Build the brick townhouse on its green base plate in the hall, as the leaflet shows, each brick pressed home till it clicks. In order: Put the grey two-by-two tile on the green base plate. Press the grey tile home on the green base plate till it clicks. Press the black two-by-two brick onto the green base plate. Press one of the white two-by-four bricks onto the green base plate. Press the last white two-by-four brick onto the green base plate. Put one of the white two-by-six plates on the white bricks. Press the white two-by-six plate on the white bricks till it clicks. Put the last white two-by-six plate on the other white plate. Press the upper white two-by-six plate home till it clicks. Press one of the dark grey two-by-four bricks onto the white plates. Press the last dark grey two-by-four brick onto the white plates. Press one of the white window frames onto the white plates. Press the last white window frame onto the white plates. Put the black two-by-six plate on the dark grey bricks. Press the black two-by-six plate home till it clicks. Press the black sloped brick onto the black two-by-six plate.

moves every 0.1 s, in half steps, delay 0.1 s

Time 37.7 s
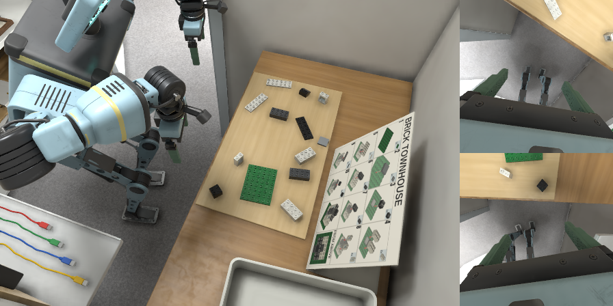C558 R458692377501600501491501400110e399627328 L468688463500600500492500400110e458646538

hold
R499500498
R501498489499504498500
R501494475501508497500
R499492456501514496500
R496492440503518495500e459514475
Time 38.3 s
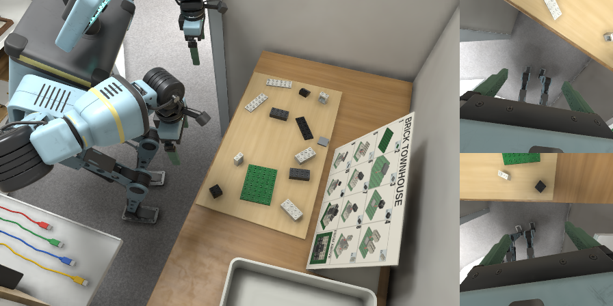C558 R458691376501600500489501401110e397628327 L468688463500600500492500400110e458646538

R493492429503522495500e449518470
R490494421505526494500e443530465
R485500417506528494500e438542461
R480508416508530493500e437554459
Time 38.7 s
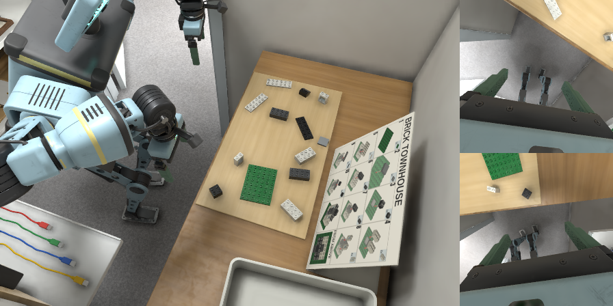C558 R457690360506600503473504404110e387633320 L467688463500600500492500400110e458646538

R478518421511528495500e444564461
R478528429514526498500e451574463
R480538441515524500500e461578468
R484544457515520502500e473580473
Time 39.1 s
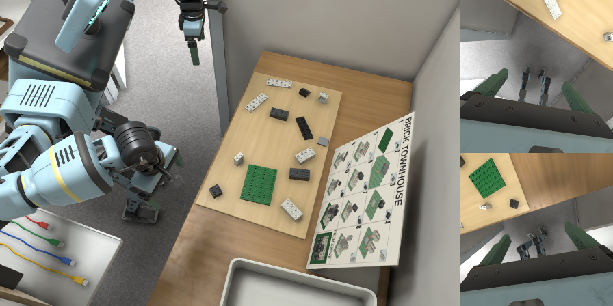C558 R452693344511599510454514412110e374647311 L467688463500600500492500400110e458646538

R489550470515514502500e483580478
R495550483515510502500e490582482
R501550496515508502500e500578487
R506546506514504504500e514572491
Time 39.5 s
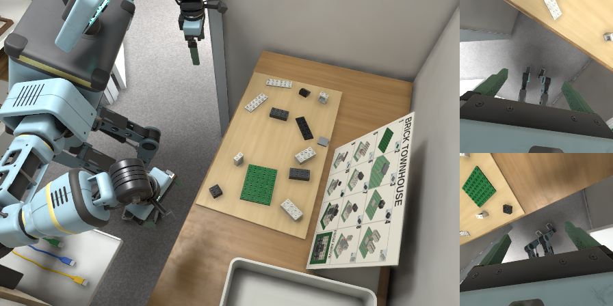C558 R450703337512597521444524421110e370665306 L467688463500600500492500400110e458646538

R508540512510502505500e517560495
R498504494500500500500
hold
hold
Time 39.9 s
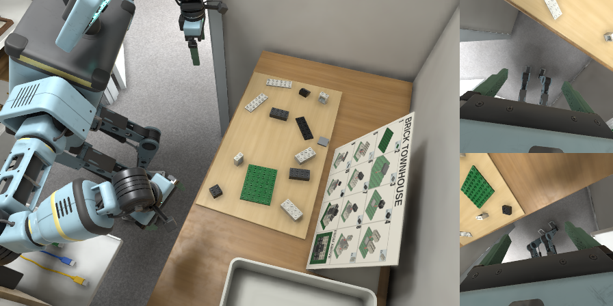C558 R450706337512596524443526422110e370669306 L468688463500600500492500400110e458647538

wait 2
E495499
E476496
E446492
E412486
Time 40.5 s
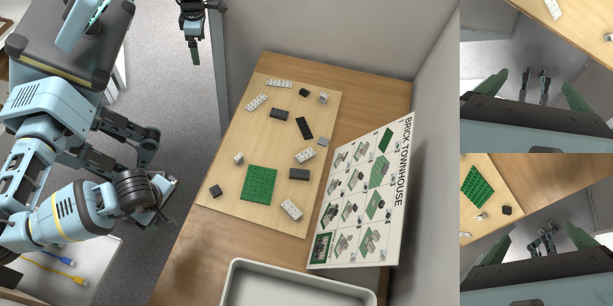C558 R450707337512596524443526422110e370669306 L468688463500600500492500400110e458646538

E382482
L499500498 E363478
E358478
E367479
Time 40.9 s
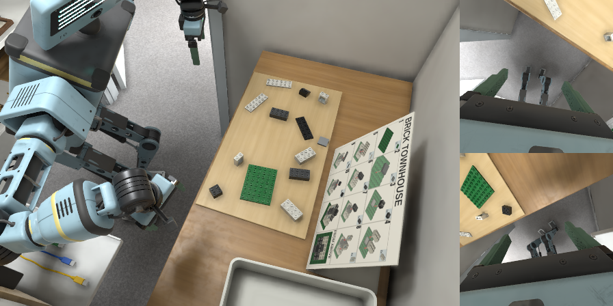C558 R450707337512596524443526422110e370669306 L468688463500600500492500400110e458646538

E389483
E422488
hold
hold
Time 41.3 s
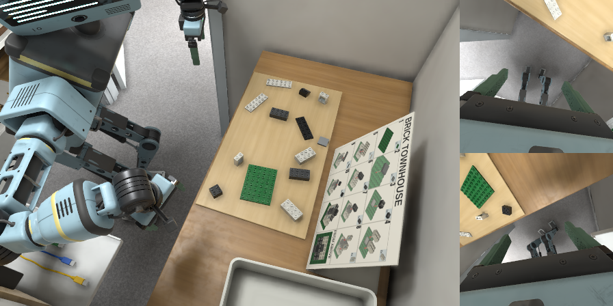C558 R450707337512596524443526422110e370669306 L468688463500600500492500400110e458646538

hold
hold
hold
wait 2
R506488501500502500500e505476503 L516510493
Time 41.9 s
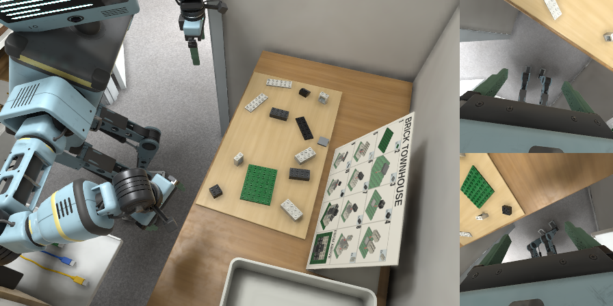C558 R450707337512596524443526422110e370669306 L468688463500600500492500400110e458646538

R515478506e510446509 L533520489
R522476511 L542526487
R518482510500498500500 L550530487
L562538482
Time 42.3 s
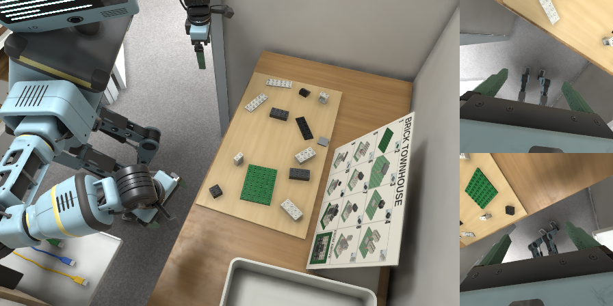C558 R453703338512596524442526423110e372660307 L473691461500600500492500400110e459649535

L569542479
R500500500 L571542478
L571542480e513518464
L571542480
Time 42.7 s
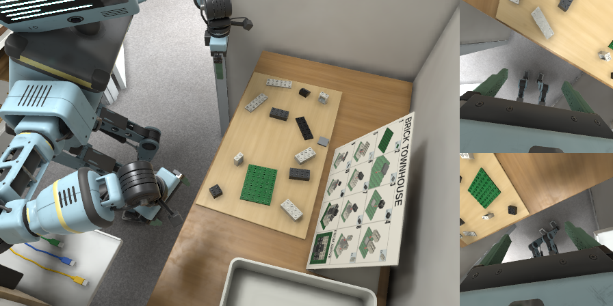C558 R454702338512596524442526423110e373658308 L487700457500600500492500400110e463655529

L571542480
L569544477
L551532483
L524514493
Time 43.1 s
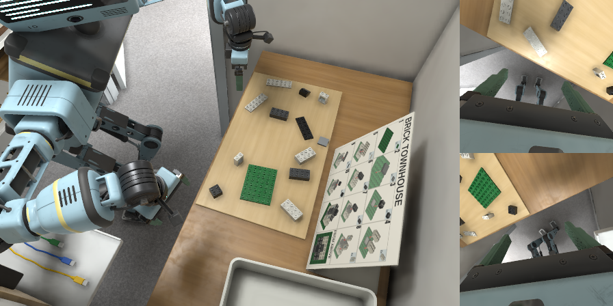C558 R454702338512596524442526422110e373657308 L502709453499600500492500400110e466660520

hold
hold
hold
B505500500
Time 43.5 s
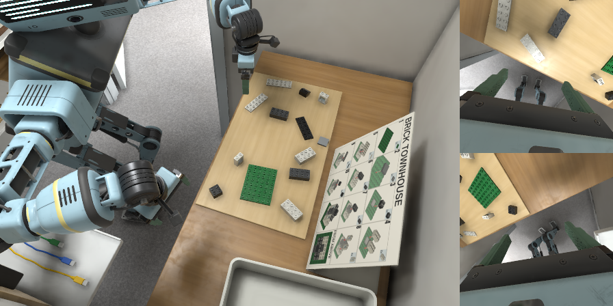C558 R454702338512596524442526422110e373657308 L505711452500600500492500400110e466661518

B517500500
B533500500
B547500500
B554500500
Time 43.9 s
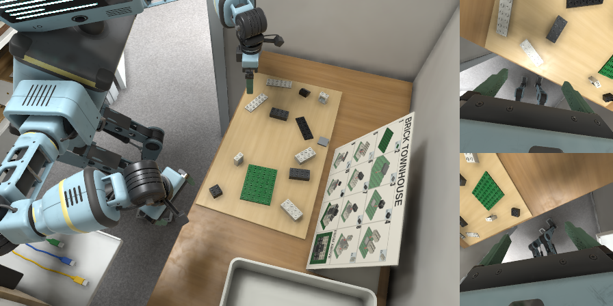C558 R460701338512596524443526422110e379657307 L511710451501600500492500400110e473661517

B554500499
B548500499
B536500499
B520500500
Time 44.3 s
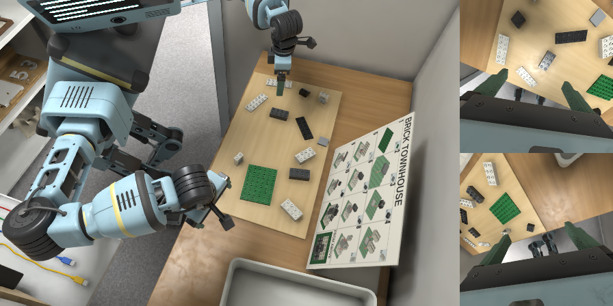C558 R483702336512596524442526423110e402657305 L535711449500600500492500400110e495661515

hold
hold
hold
hold
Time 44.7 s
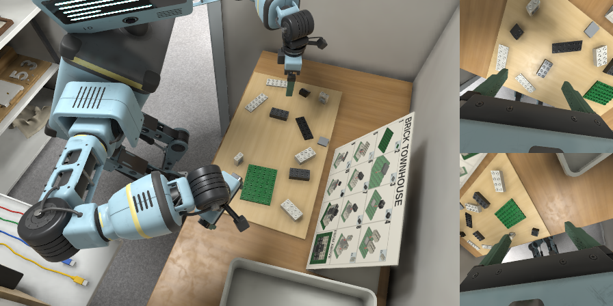C558 R488702335512596524442526423110e407657305 L539711449500600500491500400110e500661514

hold
hold
hold
hold
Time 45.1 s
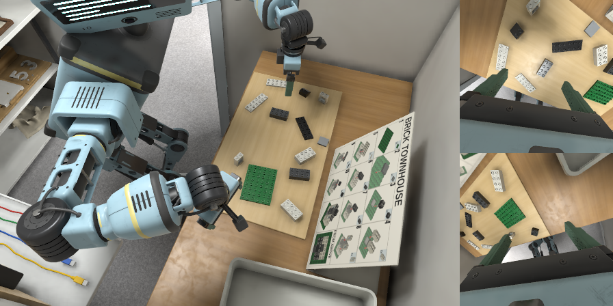C558 R488702335512596524442526423110e407657305 L539711449500600500491500400110e500661514

hold
R499504498502502500500
R497508495502504500500
R497510495504506501500
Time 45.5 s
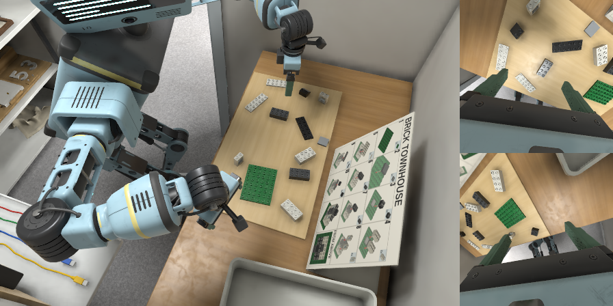C558 R488702335512596524442526423110e406658305 L539711449500600500491500400110e500661514

R497514495506508501500
R497518495508510502500e493528494
R495524495508510502500e495532495
R496526499509512504500e495536495
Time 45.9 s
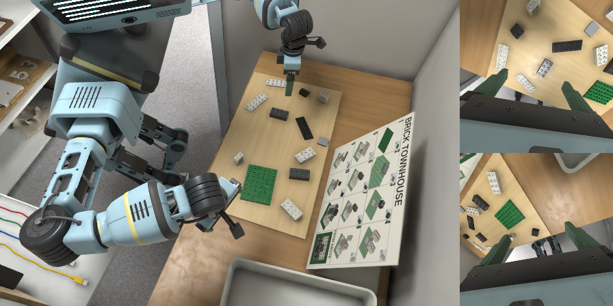C558 R487705334512595527437529428110e405663303 L539711449500600500491500400110e500661514

R499530504511512505500e501546494
R502534509511510505500e508554494
R507534516511508505500e513554497
R511538525511508507500e521556497
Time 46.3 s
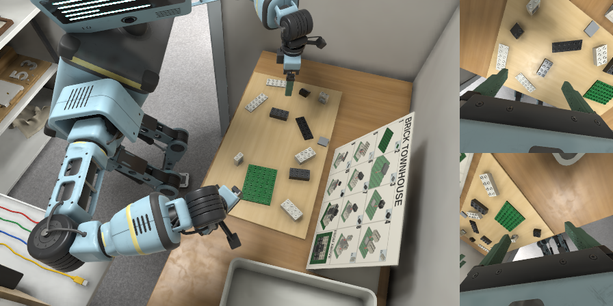C558 R487711334512593534431532435110e405673302 L539711449500600500491500400110e500661514

R515538532511506507500e529556501
R519534541511504507500e534558504
R521534550508502508500e544552506
R528530558508498508500e553548510
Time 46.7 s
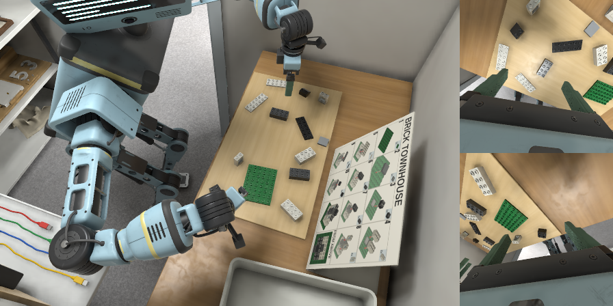C558 R490719341509591541427534441110e411685302 L539711449500600500491500400110e500661514

R530524565504496507500e562542515
R531518569503494507500e566534517
R530514573499492506500e571526521
R530508575495490505500e577518524
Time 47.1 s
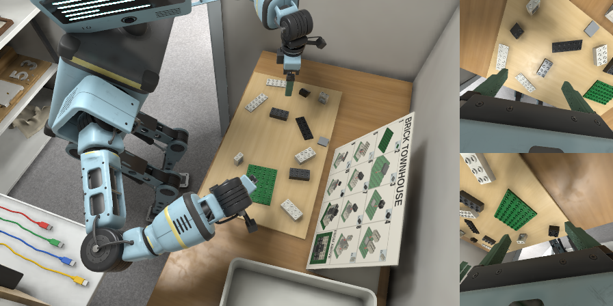C558 R495724353504590544426532441110e424694305 L539711449500600500491500400110e500661514

R529504577493490504500e576506526
R528500572489490504500e579498531
R525496568485488503500e577488532
R522494565484488500500e572482533
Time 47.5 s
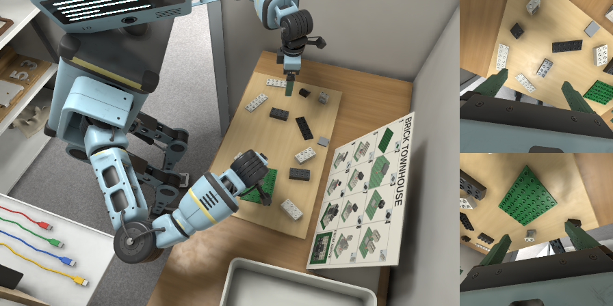C558 R502726371496592539430525434110e440696311 L539711449500600500491500400110e500661514

R519490558482490498500e566474534
R517488551480492497500e562470535
R516488545480492497500e556466534
R514488538481494495500e548462532
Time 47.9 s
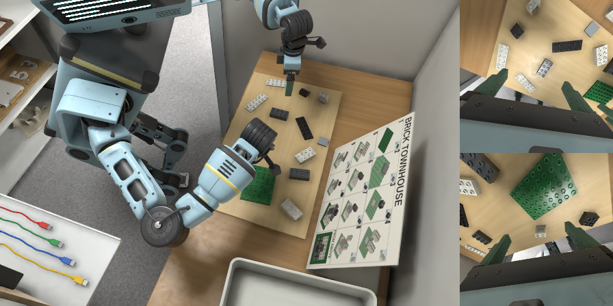C558 R506724382494596527435517426110e455691318 L539711449500600500491500400110e500661514

R513488532481494495500e544464533
R512488527481496493500e536466529
R510490521483496494500e529468525
R507490516485496494500e524474522
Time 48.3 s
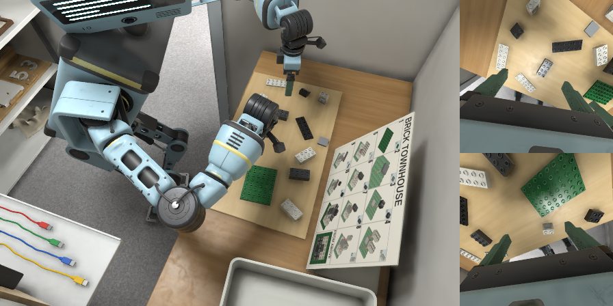C558 R509722391496599511439506421110e465683325 L539711449500600500491500400110e500661514

R506492512489498495500e518478519
R504494507492500498500e510482511
R505494505494500499500
hold
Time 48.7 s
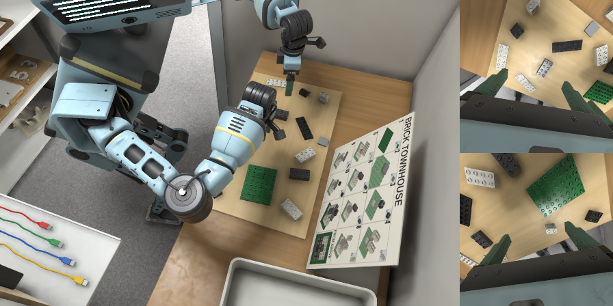C558 R511720393499600502440501420110e468678329 L539711449500600500491500400110e500661514

hold
hold
hold
B501498499
B503493497
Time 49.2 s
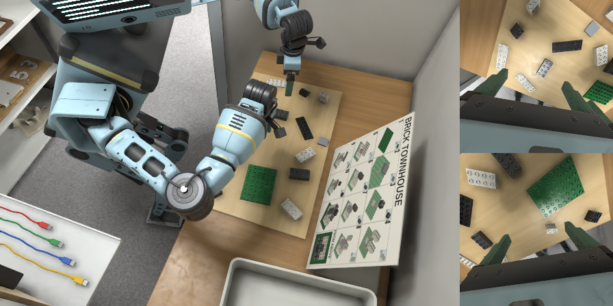C558 R511720393499600500440500420110e469678330 L539711449500600500491500400110e500661514

B506487495
B508481493
B510476491
B512472489
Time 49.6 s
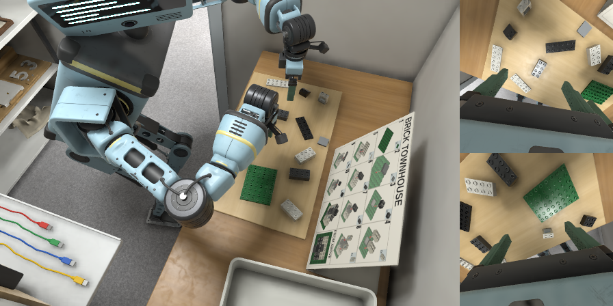C558 R511719389500600500439500421110e469678324 L541711444500600500490500400110e503661508

B514469487
B515467486
B516465485
B516463485
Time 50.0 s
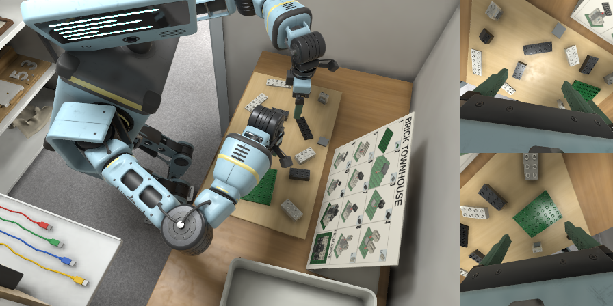C558 R514719369500600500436500423110e469678308 L545711423500600500486500401110e509661490

B517463485
B516464486
B515465486
B514467487
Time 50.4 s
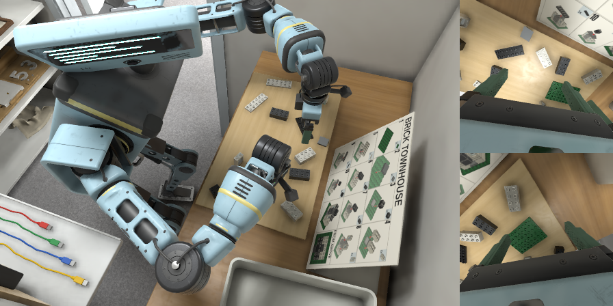C558 R516720347500600500433500426110e468678288 L549711399500600500482500402110e516661469

B513471488
B512475490
B510479492
B507484494
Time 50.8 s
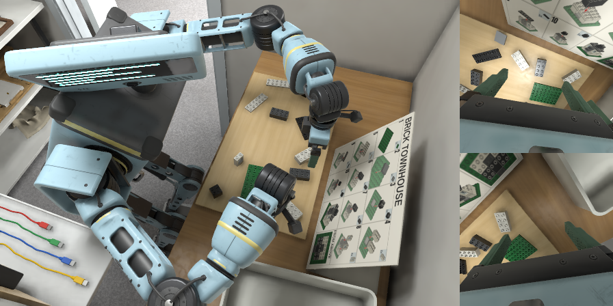C558 R516720329500600500430500428110e466678272 L552711380500600500479500402110e521661451

B504490495
hold
hold
hold
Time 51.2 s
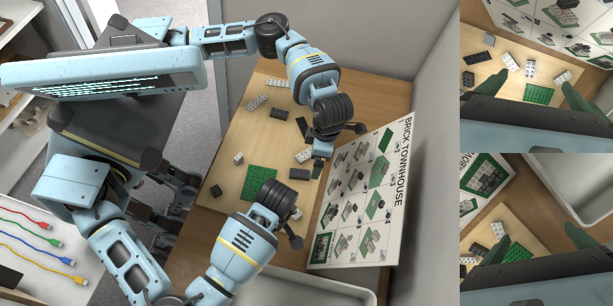C558 R516720323500600500429500429110e465678266 L552711373500600500477500403110e523661444

hold
hold
hold
hold
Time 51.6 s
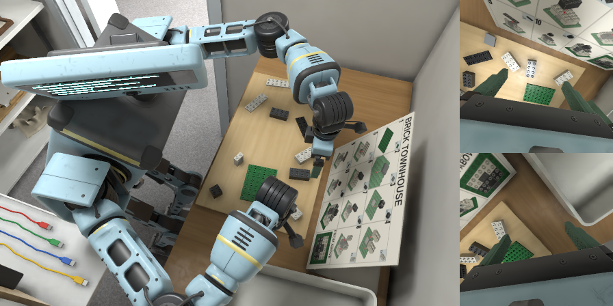C558 R516720323500600500429500429110e466678266 L552711374500600500477500403110e523661444

hold
E509501
E528503
E556506
E585509
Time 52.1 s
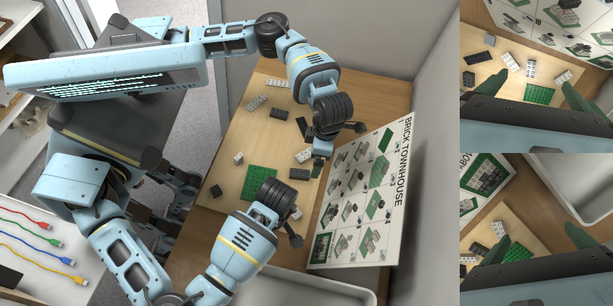C558 R516719323500600500429500429110e466678266 L552711374500600500477500403110e523661444

E613512
E636514
E654516
E666517
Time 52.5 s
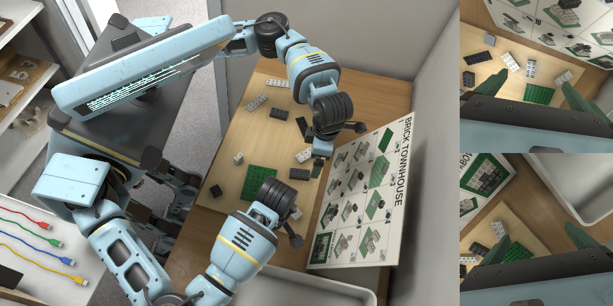C558 R516719323500600500429500429110e466678266 L552711374500600500477500403110e523661444

E671518
E669518
E661517
E646515
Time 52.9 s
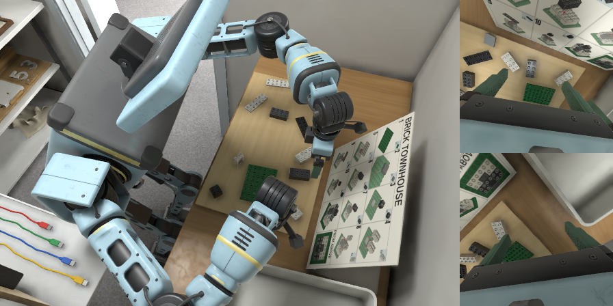C558 R516719323500600500429500429110e466678266 L552711374500600500477500403110e523661444

E625513
E598510
E568507
E538504
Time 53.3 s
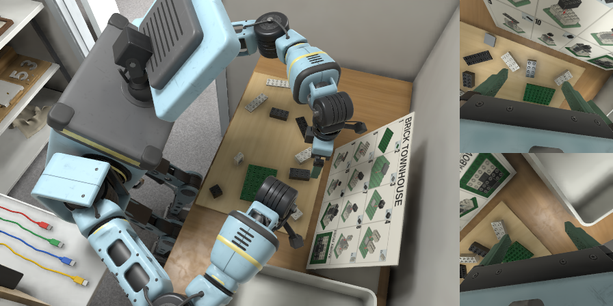C558 R516719323500600500429500429110e466678266 L552711374500600500477500403110e523661444

hold
hold
hold
hold
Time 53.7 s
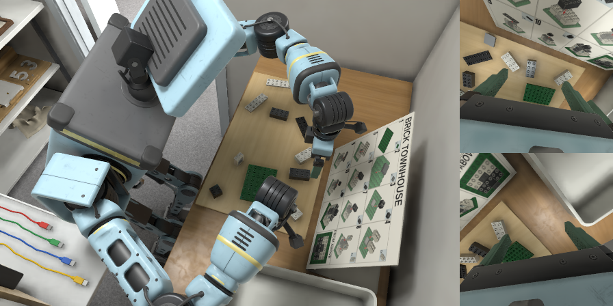C558 R516719323500600500429500429110e466678266 L552711374500600500477500403110e523661444

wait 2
L509500519500506500460
L518504540500510500460
L527524564500512500460
L533544577500514500460
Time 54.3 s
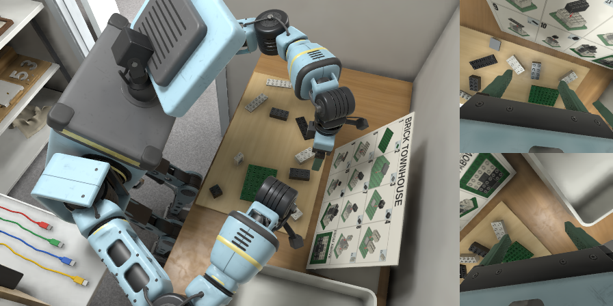C558 R516719323500600500429500429110e466678266 L554711378500600500473500404093e523661448

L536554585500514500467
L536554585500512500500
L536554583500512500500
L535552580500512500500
